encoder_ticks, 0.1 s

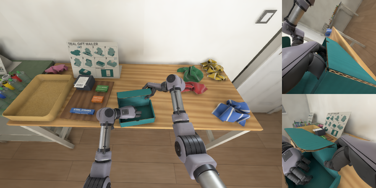R joints 53 -6 54 49 -83 -16, 673 -22 954, -30 57 -76, 80 58 12, 15, tips 14 30 124, 22 61 125, 5 59 124, -12 41 59, -27 39 53. L joints 23 -8 88 49 -82 -90, 590 41 846, 44 -34 -83, 5 93 -35, 41, tips 16 -21 123, 23 -77 125, 5 -77 125, -11 -40 66, -27 -38 59. Torso joints 582. Base. Head 0 52. Camera 236 0 1529, 62 0 -79, 0 -100 0
2655,1981,2659,2607,1103,1869,15,14,30,124,22,61,125,5,59,124,-12,41,59,-27,39,53,2314,1961,3044,2611,1116,1027,41,16,-21,123,23,-77,125,5,-77,125,-11,-40,66,-27,-38,59,582,0,0,2048,2047,2639

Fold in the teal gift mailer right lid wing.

2645,1982,2678,2606,1096,1875,14,14,30,123,22,61,125,5,61,124,-12,42,57,-27,38,52,2306,1963,3030,2625,1127,1021,49,23,-13,125,24,-78,125,5,-77,125,-11,-40,65,-27,-38,59,581,0,0,2048,2048,2640
